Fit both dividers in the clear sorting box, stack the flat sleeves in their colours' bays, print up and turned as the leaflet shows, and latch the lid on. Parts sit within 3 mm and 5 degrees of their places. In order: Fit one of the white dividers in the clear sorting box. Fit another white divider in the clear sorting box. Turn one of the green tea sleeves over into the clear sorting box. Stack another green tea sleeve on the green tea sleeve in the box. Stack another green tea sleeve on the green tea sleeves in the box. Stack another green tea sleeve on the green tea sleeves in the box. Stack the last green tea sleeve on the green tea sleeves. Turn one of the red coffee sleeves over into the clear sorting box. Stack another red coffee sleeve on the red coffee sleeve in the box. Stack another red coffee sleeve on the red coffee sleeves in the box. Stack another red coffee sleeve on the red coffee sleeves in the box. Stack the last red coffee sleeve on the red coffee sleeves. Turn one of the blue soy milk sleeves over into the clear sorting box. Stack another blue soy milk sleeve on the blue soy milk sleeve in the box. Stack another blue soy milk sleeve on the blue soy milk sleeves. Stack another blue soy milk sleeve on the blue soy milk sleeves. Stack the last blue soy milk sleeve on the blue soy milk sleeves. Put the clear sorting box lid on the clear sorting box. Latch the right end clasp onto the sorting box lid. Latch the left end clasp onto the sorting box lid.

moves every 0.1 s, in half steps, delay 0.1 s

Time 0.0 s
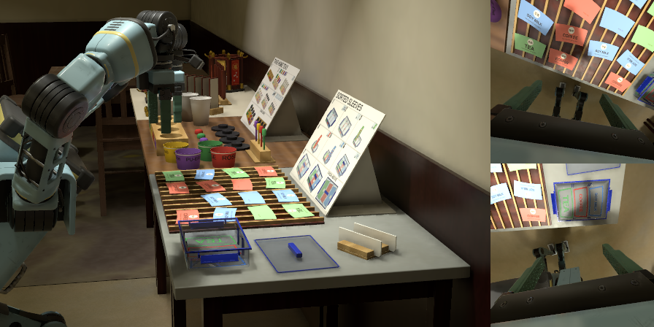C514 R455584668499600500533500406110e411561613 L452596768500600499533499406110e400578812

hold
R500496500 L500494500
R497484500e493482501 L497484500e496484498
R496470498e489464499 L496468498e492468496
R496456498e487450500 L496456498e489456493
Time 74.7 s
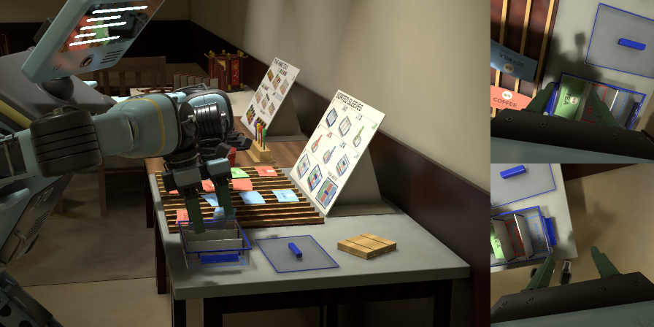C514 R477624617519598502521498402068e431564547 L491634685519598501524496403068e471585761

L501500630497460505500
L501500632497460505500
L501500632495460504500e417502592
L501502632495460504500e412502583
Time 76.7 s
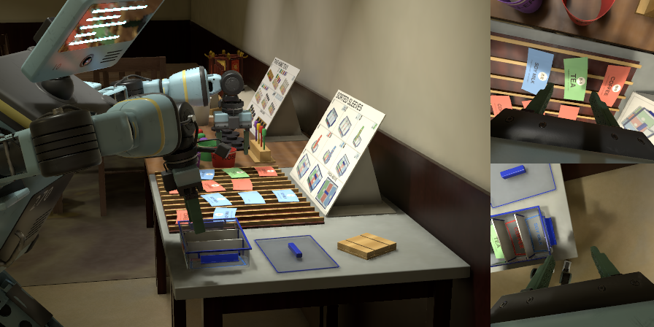C514 R477624617519598502521498402068e431564547 L491636824501600500599500517068e416588808

L502538516
L503524500
hold
L502502499500500500500
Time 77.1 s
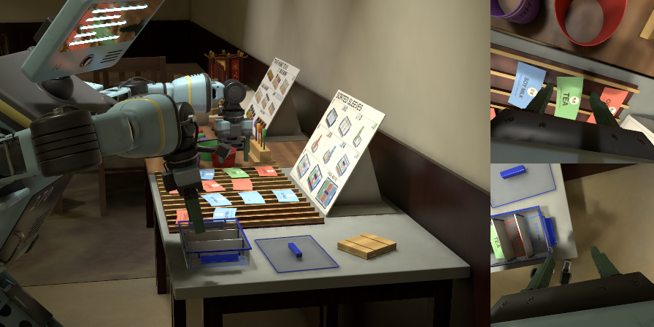C514 R477624617519598502521498402068e431564547 L491643831500600500597500524068e418589808

hold
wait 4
L502500499
hold
hold
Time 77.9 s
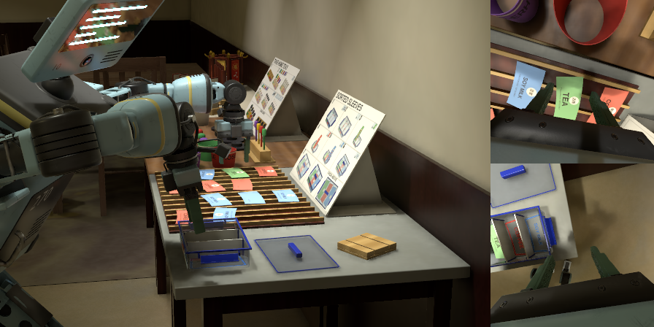C514 R477624617519598502521498402068e431564547 L492643831500600500597500524068e419589808

hold
L493510503500496500500
L485522507500492500500
L488528507500492500500
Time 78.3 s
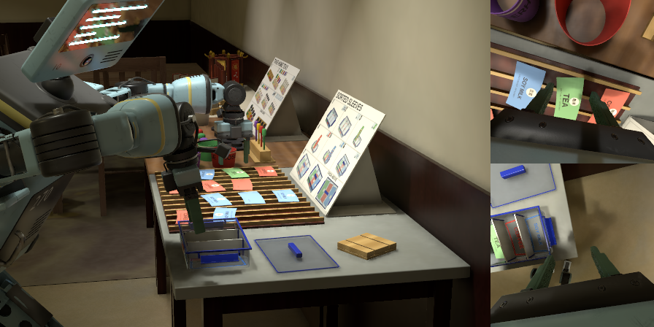C514 R477624617519598502521498402068e431564547 L491645831500600500597500526068e418589808

L496528501
L500524500
L500516500
L503508500
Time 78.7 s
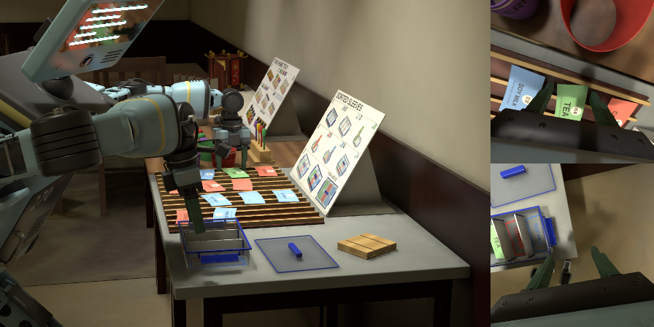C514 R477624617519598502521498402068e431564547 L490650832500600500596500528068e417589808

L507502499500500500497
L508500501500500500496
L507500502
L504500502500500500497
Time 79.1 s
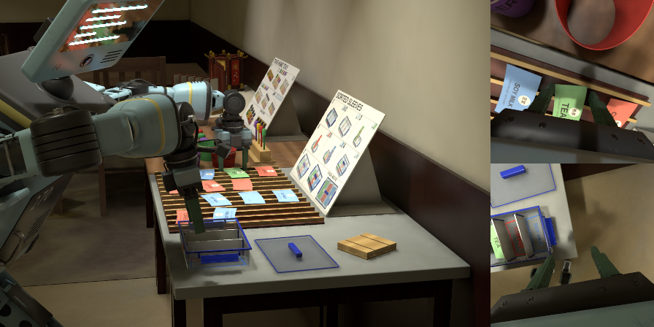C514 R477624617519598502521498402068e431564547 L491651832500600500596500528064e418590808

hold
L500500500500500500497
hold
L500500500500500500497
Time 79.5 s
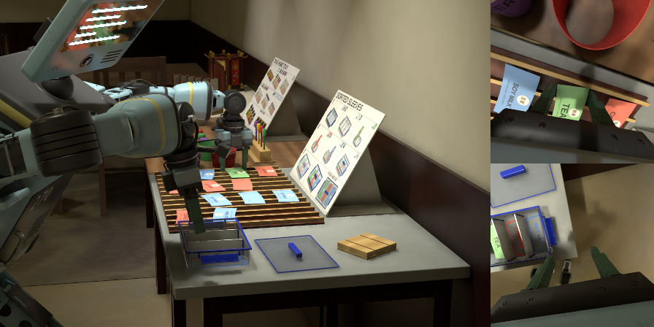C514 R477624617519598502521498402068e431564547 L491651832500600500596500528058e419590808

hold
hold
L500478500
L500456497500502500500
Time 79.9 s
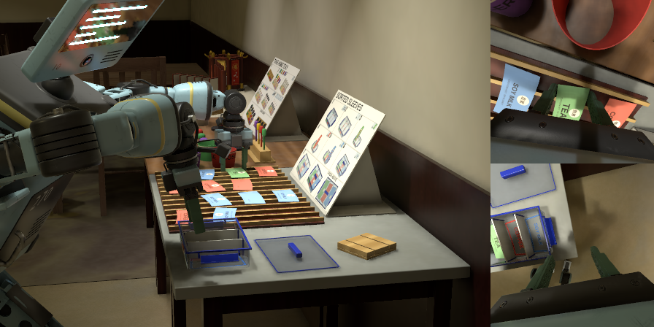C514 R477624617519598502521498402068e431564547 L491650832500600500596500528056e419590808

L500434477502508499500
L500428452502514499500
L499446419503524498500
L498470392503534498500
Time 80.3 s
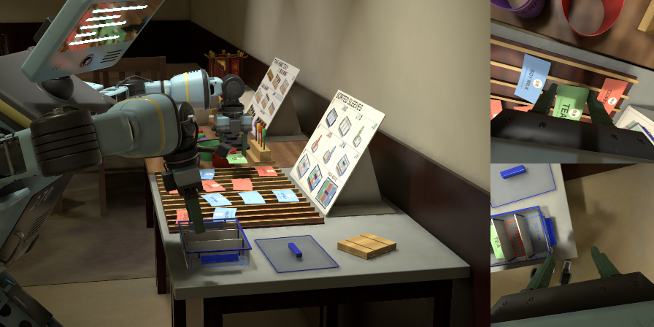C514 R477624617519598502521498402068e431564547 L491637825501600501598499521056e417588808

L497486377503538498500
L497494374503538498500
L497496374502540499500
L497494374502540499500
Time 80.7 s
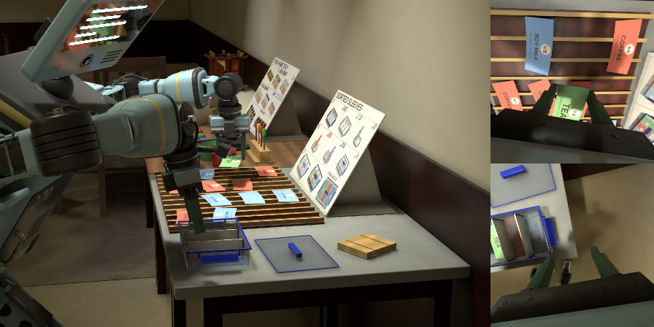C514 R477624617519598502521498402068e431564547 L491634799504600504600496493056e413587809

L499494373503540498500
L499494373502540496500
L497494374500538497500e548504487
L497492374503538498500e561500480
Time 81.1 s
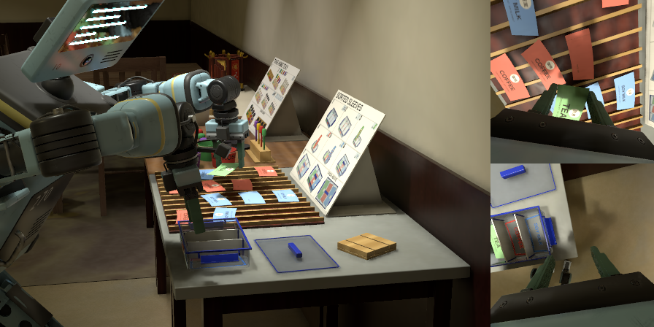C514 R477624617519598502521498402068e431564547 L491632772507600505593495464056e419588808

L498492376503538498500
L498494376503540498500
L498494376503540498500
L498492376503538498500
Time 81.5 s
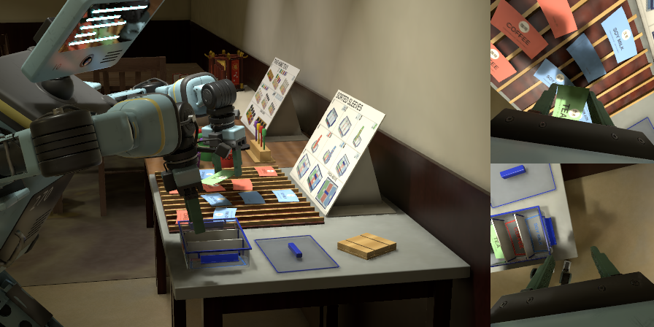C514 R477624617519598502521498402068e431564547 L490631745511599505578495438056e433589802

L498492376503538498500e585498440
L499492373503538498500e586494429
L498492376503538498500e583496418
L498492376503540498500e578498412
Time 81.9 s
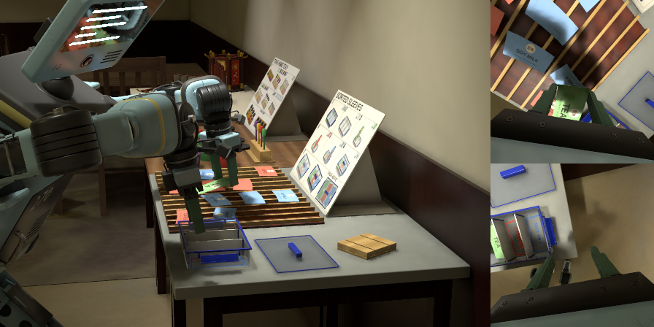C514 R477623617519598502521498402068e431564547 L490629718514599505558495418056e452589788

L498494376502540496500e570494405
L498494376502538496500
L500494388503534498500
L499500406503528498500
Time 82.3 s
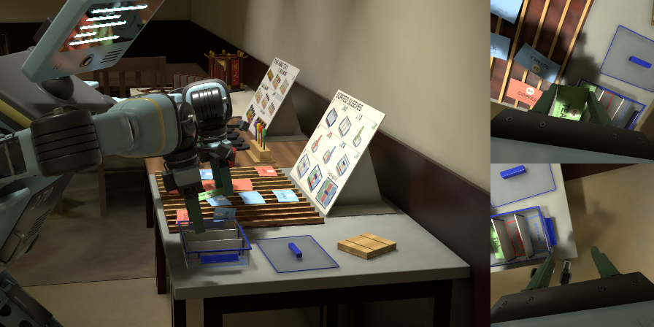C514 R477623617519598502521498402068e431564547 L490627691517598502532497405056e468588768

L498512440500518497500
L498522471499510498500
L499516493
L502506499
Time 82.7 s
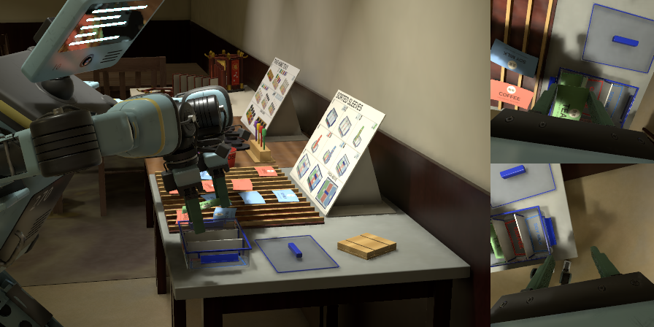C514 R477624617519598502521498402068e431564547 L489630680519598501520497402056e473589755

hold
hold
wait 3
L506512501
L508526501500500497500
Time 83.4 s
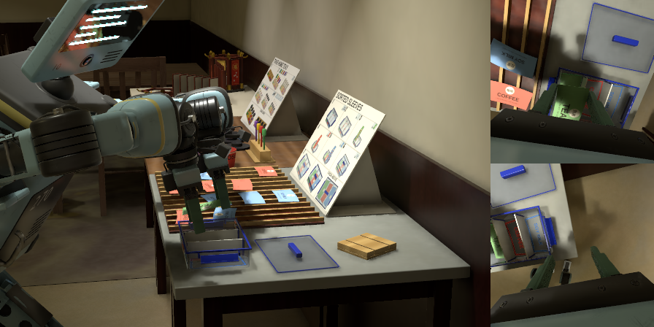C514 R477624617519598502521498402068e431564547 L490630680519598501520497402056e473590755

L506536501
L503536500
L502530499
L500524500e498508504
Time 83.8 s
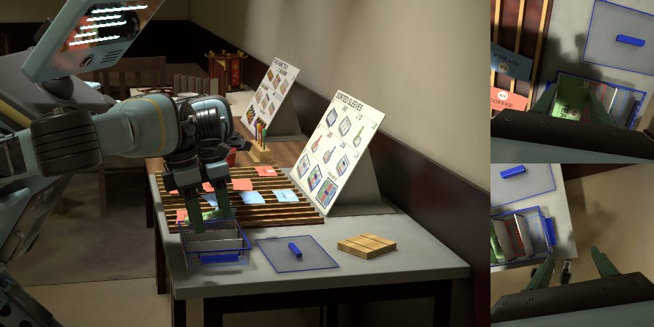C514 R477624617519598502521498402068e431564547 L491637680520598501520497402056e473593755

L500512500e500498503
L500504500499500498511
hold
hold
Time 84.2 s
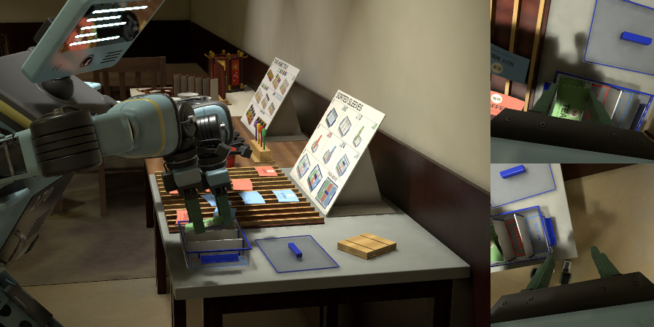C514 R477624617519598502521498402068e431564547 L491640680521598501520497402057e473594756

hold
hold
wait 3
L500478503
L500458510501496502500
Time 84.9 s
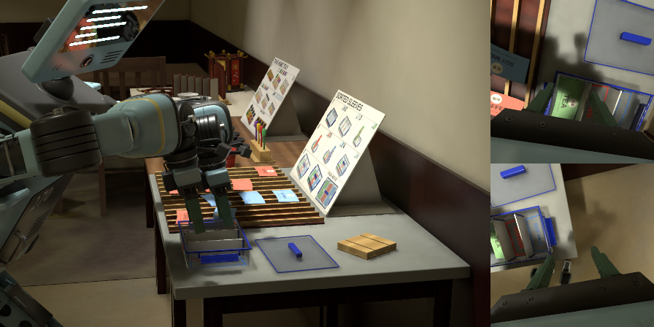C514 R477624617519598502521498402068e431564547 L491640680521598501520497402067e473594756

L503462546500482503500
L507478586495468504500
L510492615494460505500
L510498625495456504500e441496599
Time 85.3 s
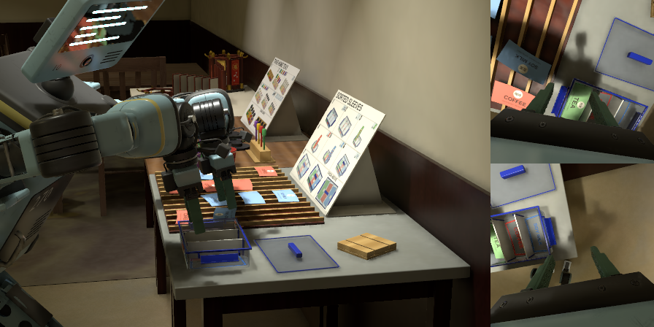C514 R477624617519598502521498402068e431564547 L492633693518598502536495407067e470591764

L508502629497454505500e431494599
L508502629495452507500e426496590
L508504629495452507500e424500578
L511502629497452505500e424498568
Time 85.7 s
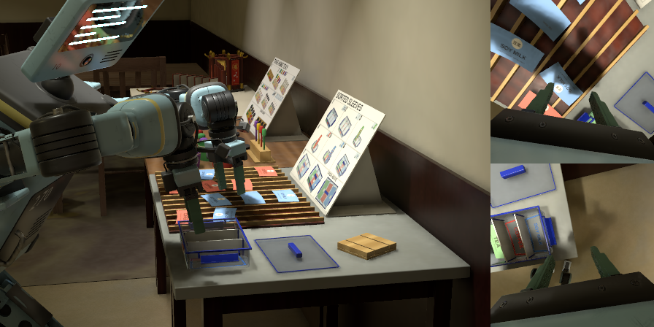C514 R477624617519598502521498402068e431564547 L494633721513599504566494425067e455591785

L511502627497454505500e425494560
L510502628497454505500
L510502628495454504500
L510502628495454504500
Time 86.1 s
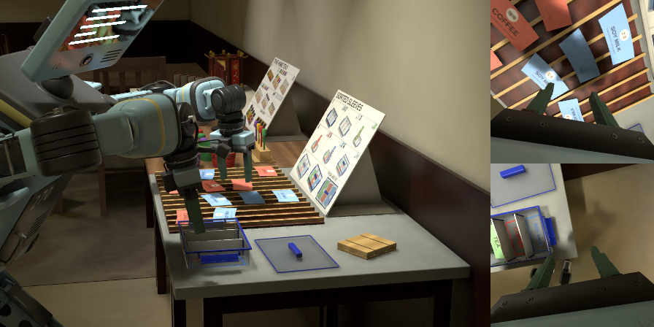C514 R477624617519598502521498402068e431564547 L496634749508600504588495452067e439590798

L510502628497454505500
L511502629497452505500
L511502629497452505500
L509504623497456505500
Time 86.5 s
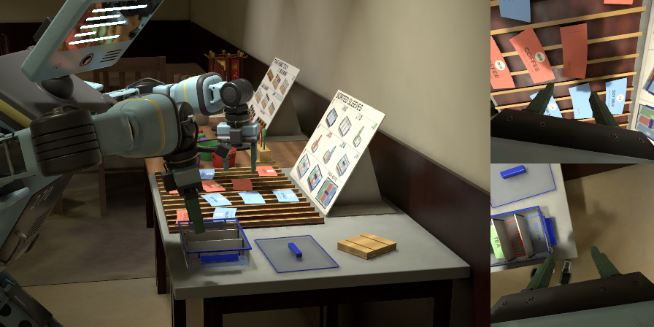C514 R477624617519598502521498402068e431564547 L498634777503600502599497486067e427589805

L508518606497462502500
L506534582497470502500
L505542547500482503500
L502538516
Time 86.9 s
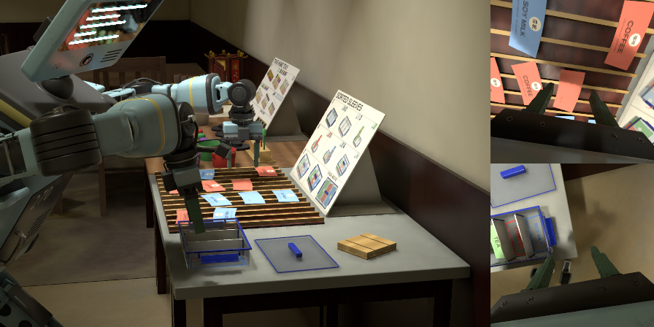C514 R477624617519598502521498402068e431564547 L499639798500600499599500512067e423589806

L501524502
hold
hold
hold
hold
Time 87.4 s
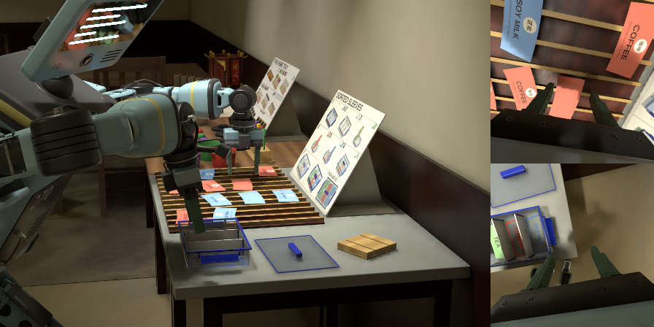C514 R477624617519598502521498402068e431564547 L499643799499600500599501513067e423590806

L494512505499498498500
L489524509
L491528507
L496528501500500500497
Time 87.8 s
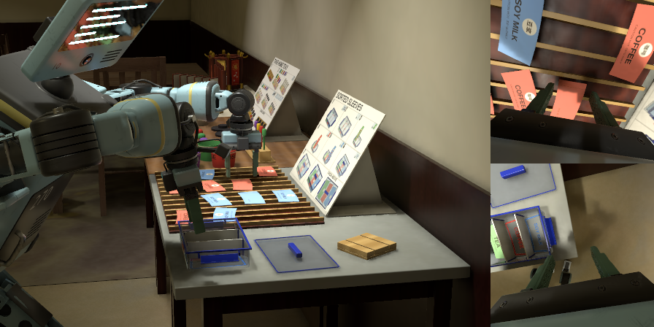C514 R477624617519598502522498402068e431564547 L498646800500600500599500514067e421590807

L500522500500500500496
L500516500
L500508500500500500497
hold
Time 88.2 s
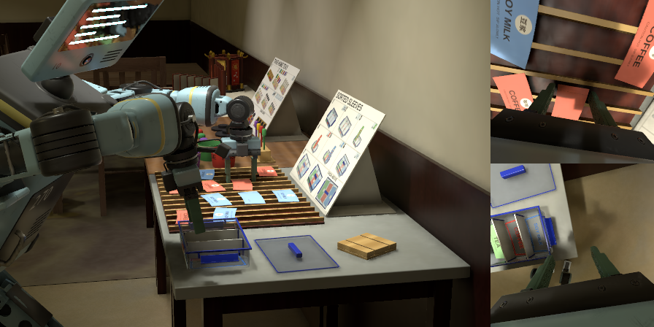C514 R477624617519598502521498402068e431564547 L498651800500600500599500514060e421591807

L500500500500500500497
hold
L500500500500500500497
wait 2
R503496513505496493504 L500476500
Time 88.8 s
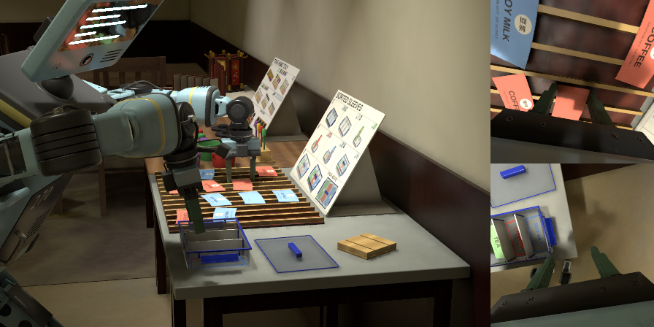C514 R477624617519598502521498402068e431564547 L498651800500600500599500514056e421591807

R505492529509490485500 L501450494498500501500
R506486549514484479500 L499428467488504502500
R508482565519480472500 L497424436475510504500
R510478577521476465500 L495444401463516509500
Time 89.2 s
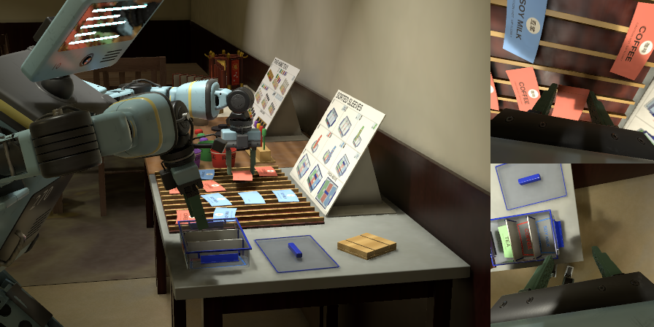C514 R478622623528596510528502404072e432564547 L498642797500600496599501513056e421590807

R512476582523474464500e509506508 L495470376452520510500e528498490
R512474585524474463500 L493482363448522511500
R510472587524474463500 L493482363446522510500
R507470586524472463500 L493484363446522510500
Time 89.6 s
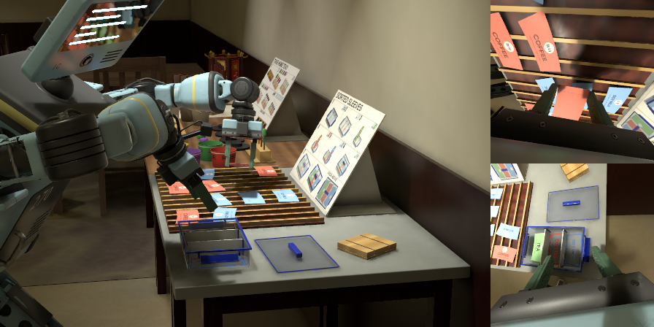C514 R480617640547582532546507412072e434566548 L497633772491593465600509497056e427590805

R507470586524472460500 L493482363445522511500
R507470586524474460500e525536518 L493480363445522511500e541518478
R506472585524474463500e529542523 L491480364446522510500e547520473
R503470584524472463500e528554526 L491478367446522510500e551528467
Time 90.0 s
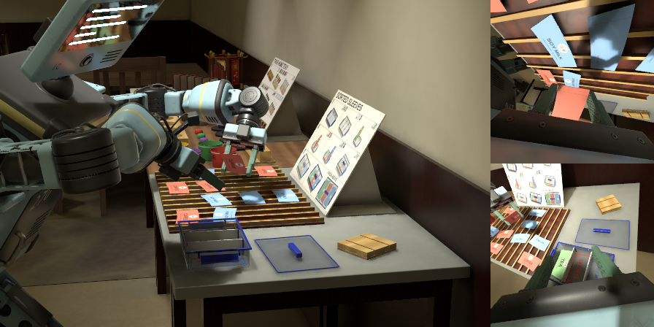C514 R482610659559559555565506424072e439573552 L495629743476572435597511477056e435593801

R503468584526472462500e528564529 L492480371448522511500e551536462
R502470583526474462500 L495480381452518510500e549540459
R502470580524476463500 L494480397458516508500e548534457
R508476578519480469500 L494486425467512506500
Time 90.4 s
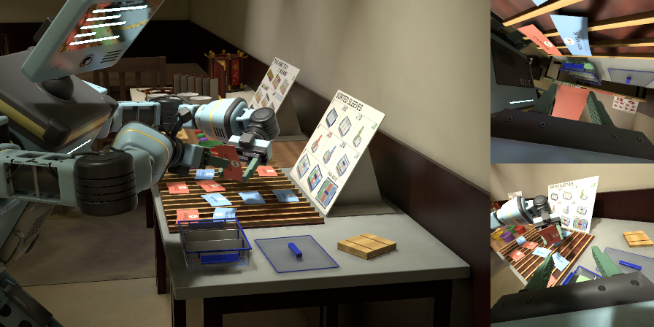C514 R482604677558531576580499440072e445585559 L493624715460542418591505458056e446600793

R516484574514484476500 L497490451478508505500
R518494557509490485500 L500496477
R517500537
R508500517 L500500500
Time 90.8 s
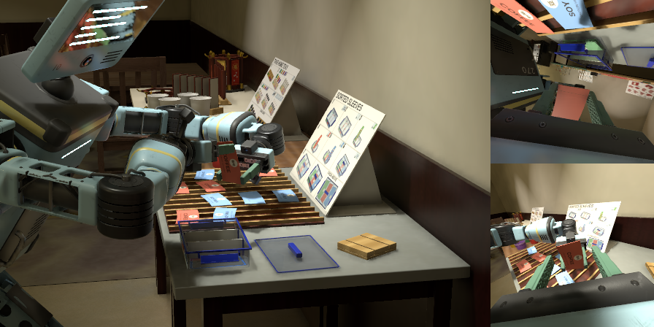C514 R485600693552512585586490449072e451597569 L493622704453526416587500452056e451605787

R502502506
hold
hold
hold
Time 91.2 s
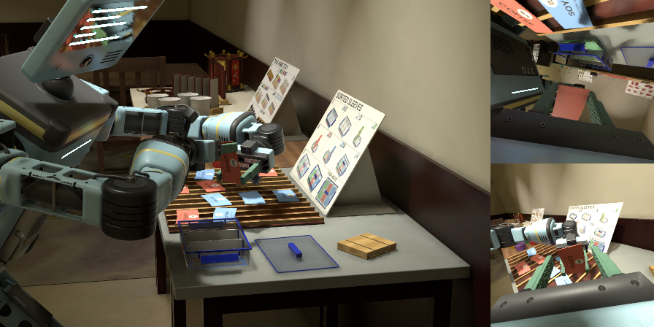C514 R486600695552512585586490449072e451598571 L493622703453526415588500452056e451604787

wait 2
R505504516501498502500
R511508532501498502497
R512508537
R512504528
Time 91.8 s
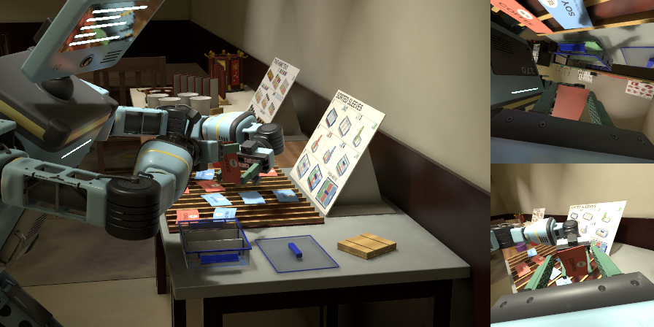C514 R487601699551511585586491450069e453599574 L493622703453526415588500452056e451604787

R510502515501500502497e505494516
Re502492506
R500500500500500500497
hold
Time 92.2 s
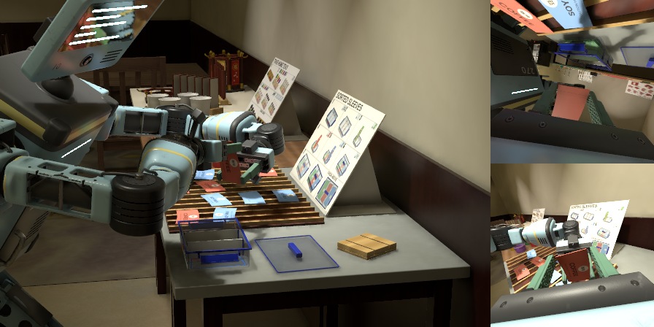C514 R489602702550511586586492450063e454599578 L493622703453526415588500452056e451604787

R500500500500500500497
hold
R500500500500500500497
hold
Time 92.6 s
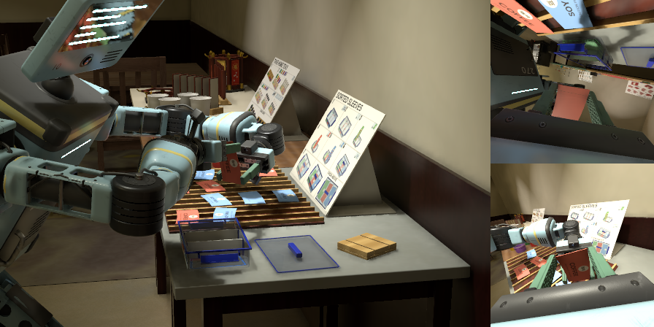C514 R489602702551511586586492450057e454599578 L493622703453526415588500452056e451604787

R500498500500500500497
hold
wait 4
L500500500500500500514
hold
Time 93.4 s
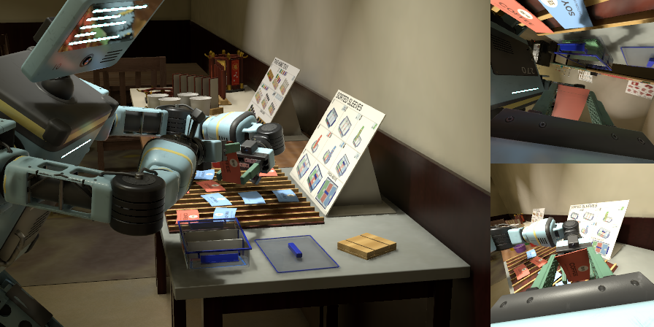C514 R489602702551512586586492450056e454598578 L493621703453526415588500452057e451604787

hold
hold
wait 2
L509496518
R499502496 L517492537502500499497
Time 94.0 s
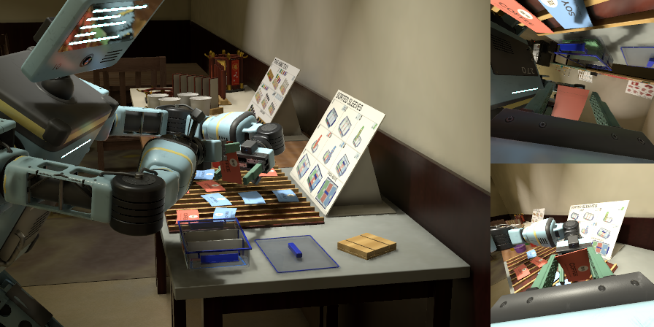C514 R489602702550511586586492450056e454598578 L493621704453526416588500452070e451604787

R489500480498500501500 L513492551513494497500
R481498464497502505500 L500498554526486494500
R486508460490510516500 L478510540538480493500
R501522466480516529500 L462522523544478491500
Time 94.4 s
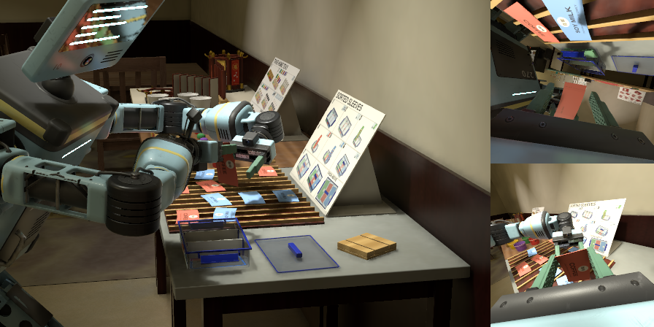C514 R486602697551515584586493449056e453597574 L494621714460538417591504458067e448601791

R511530468474518538500 L453526515547476491500
R512532467472520542500 L451526516547476491500
R509534467471522544500e497406518 L451524516548476493500e468484518
R507532467470522542500 L453522517548476493500e462474523
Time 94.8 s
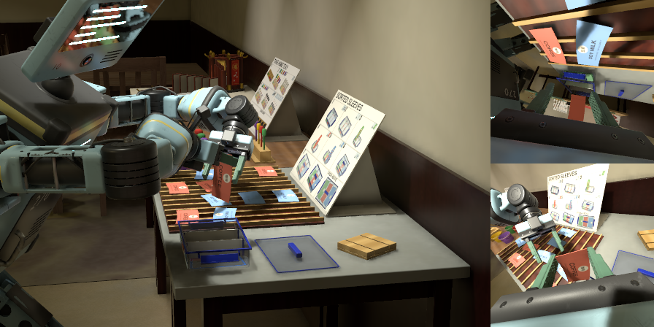C514 R488608690554545571578506437056e452581573 L484626718477568430597509477067e436594800

R507532464471522544500 L451524519549476491500
R505530465471522544500 L449520520548476490500
R505532465471522544500 L449522520548476493500
R503532465471522544500 L452522520545476492500
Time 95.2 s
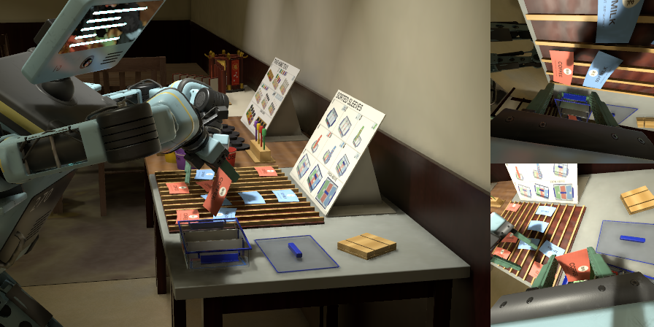C514 R490615682545574549563512423056e451567578 L473631722493590456600507499067e428590804

R503532465471522544500 L461534518539480492500
R501528463471522544500 L468546515532484495500
R501528463471522544500e509498544 L479548509519490498500
R500528464471522544500e510504548 L491538502
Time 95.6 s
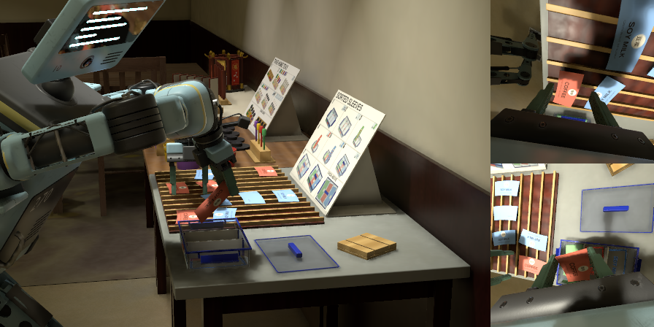C514 R491622674524594525545512411056e453564586 L465639725502598481599501514067e429590804

R501526466472522542500e510508551 L497522500
R501524466472522542500 L500508500
R499520470474520538500
R497520474478516533500
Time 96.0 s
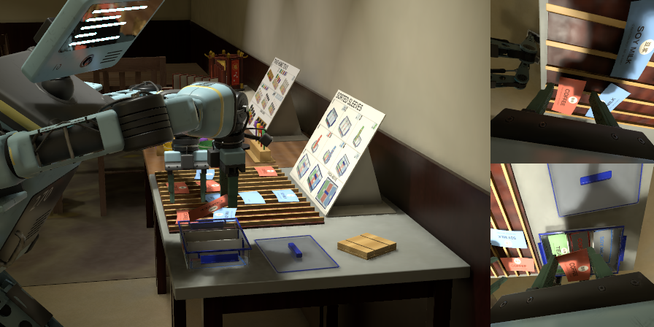C514 R491627667495600503527504404056e455566597 L465643725502598482599500514067e429591804

R501526482486510521500
R500530490492506509500
R499520496
R500508500
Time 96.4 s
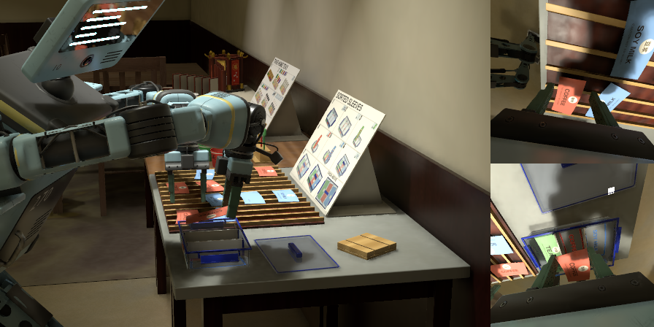C514 R491632663482598494520498402056e457571604 L465643725502598482599500514067e429591804

R503500500500500500500
hold
R500500500
hold
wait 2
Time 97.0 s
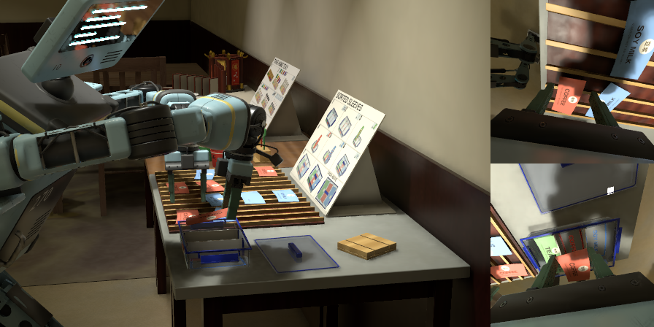C514 R491633663482598494520497402056e457572604 L465643725502598482599500514067e429591804

R503514500
R504528499
R504538499
R503536500
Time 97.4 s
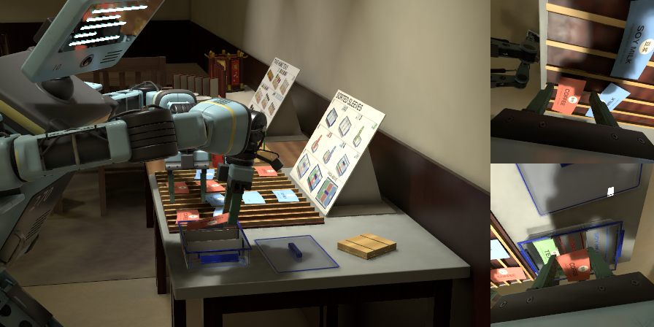C514 R492637663482598494520498402056e457574604 L465643725502598482599500514067e429591804

R500530500
R500522500
R500512500
R500504500500500500512
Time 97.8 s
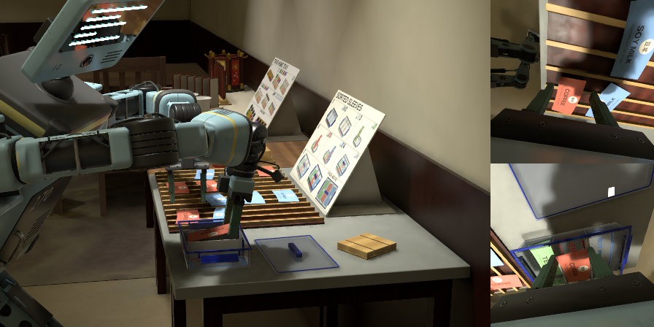C514 R492642663481598494520498402056e458577604 L465643725502598482599500514067e429591804

hold
hold
hold
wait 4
R500478500e497484500 L497514502
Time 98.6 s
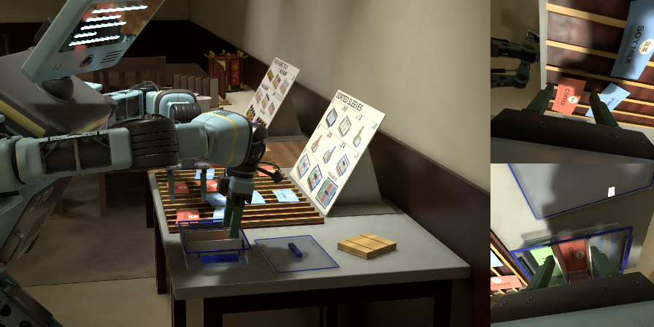C514 R492643663481598494520498402068e458578604 L465643725502598482599500514067e429591804

R497458493e497472493 L495526504
R486452463e491462453 L495530504
R474460429e487464416 L498526501500500500497
R465464402e479464394 L500520500502500499496
